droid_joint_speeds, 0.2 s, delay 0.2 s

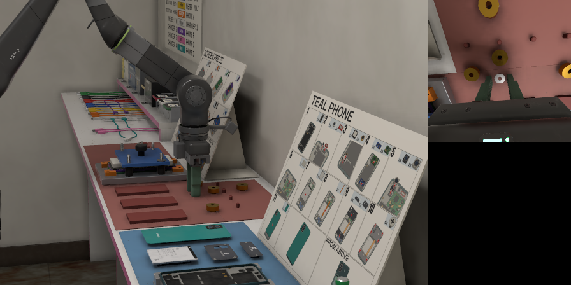R joints 8 50 76 0 54 -7, 604 -144 13, 0 0 -100, -1 -100 0, 30. Torso joints 354. Base. Camera 206 -1673 498, 27 93 -23, 96 -28 1

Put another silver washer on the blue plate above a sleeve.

[0.00, 0.00, 0.00, 0.00, 0.00, 0.00, 1.00, 0.000, 0.000, 0.000, 0.00]
